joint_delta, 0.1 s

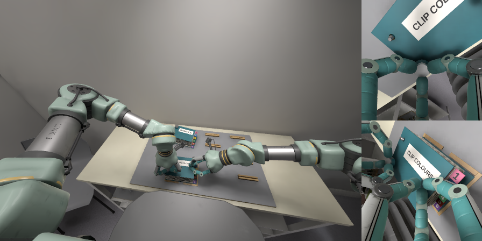R joints 81 40 -113 117 -98 22 -28, 397 -3 89, 0 77 -64, 0 -64 -77, 5, tips 0 -11 147, 9 5 147, -9 5 147. L joints 94 29 -116 126 -125 82 -27, 368 110 82, 0 1 -100, -21 -98 -1, 18, tips 0 17 132, 14 -8 132, -15 -8 132. Torso joints 369. Base. Camera 109 12 631, 74 11 -67, 15 -99 0

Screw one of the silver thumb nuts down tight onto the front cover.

R498499499498499500500504t500500500i500504501m499505501 L549476436501536422143485t500496497i492504495m509503494
